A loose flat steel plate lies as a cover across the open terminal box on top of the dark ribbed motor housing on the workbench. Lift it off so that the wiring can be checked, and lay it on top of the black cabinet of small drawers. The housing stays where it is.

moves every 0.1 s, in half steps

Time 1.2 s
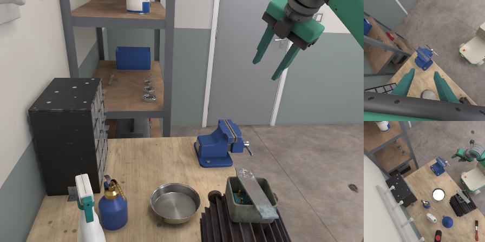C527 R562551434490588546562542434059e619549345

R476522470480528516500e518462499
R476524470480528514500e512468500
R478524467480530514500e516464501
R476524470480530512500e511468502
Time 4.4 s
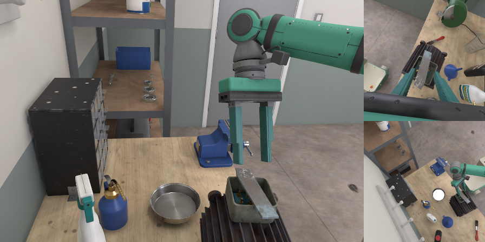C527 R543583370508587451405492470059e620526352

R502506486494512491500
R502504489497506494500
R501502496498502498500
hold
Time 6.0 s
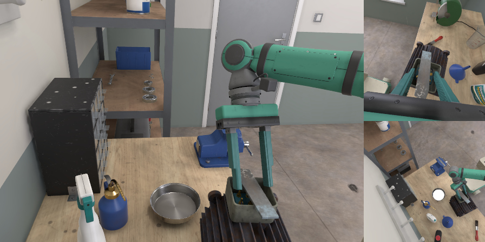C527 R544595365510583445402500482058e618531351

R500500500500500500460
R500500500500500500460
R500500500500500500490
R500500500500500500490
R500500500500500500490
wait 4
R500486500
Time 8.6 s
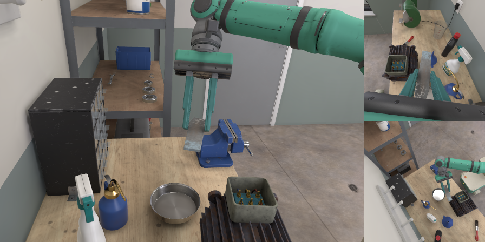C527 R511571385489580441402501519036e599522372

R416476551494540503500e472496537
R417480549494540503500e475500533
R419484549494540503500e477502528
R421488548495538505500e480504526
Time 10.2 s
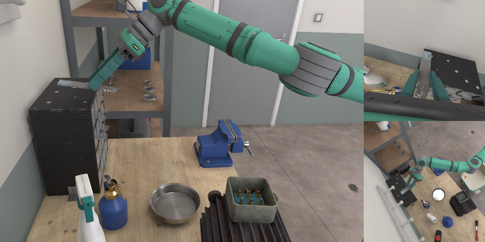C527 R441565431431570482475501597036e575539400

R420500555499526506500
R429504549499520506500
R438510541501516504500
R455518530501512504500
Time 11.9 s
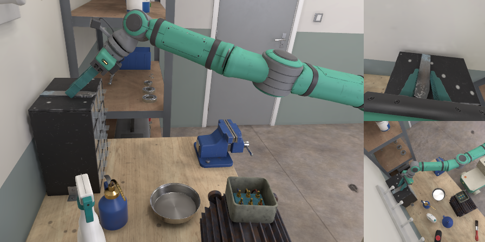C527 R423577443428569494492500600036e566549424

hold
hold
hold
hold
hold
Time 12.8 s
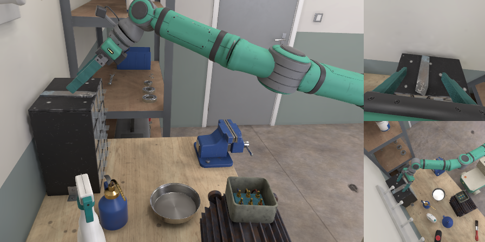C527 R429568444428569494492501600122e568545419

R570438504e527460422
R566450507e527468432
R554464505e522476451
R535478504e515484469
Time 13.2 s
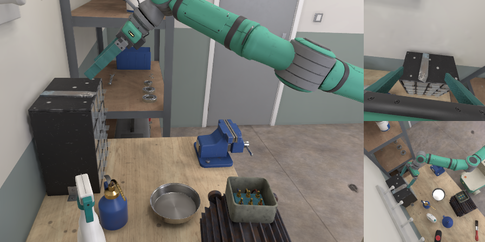C527 R442558445428569494492501600128e573538405

R517490503
R506496499
hold
R500500500
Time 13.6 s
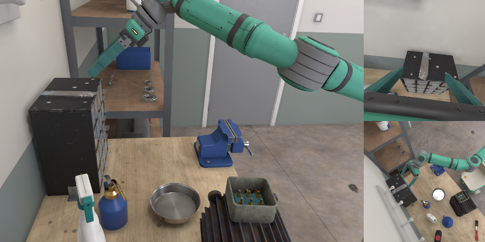C527 R443557445428570494492501600128e574537403

hold
hold
hold
hold
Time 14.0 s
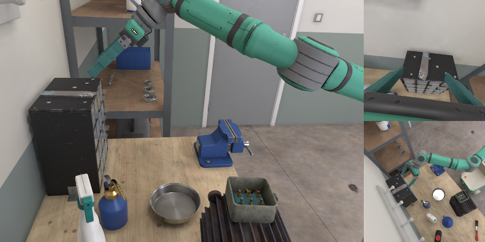C527 R443557445429570494492501600128e574537403

hold
hold
hold
hold
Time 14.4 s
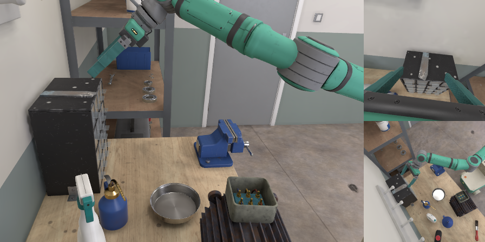C527 R443557445429570494492501600128e574537403

done
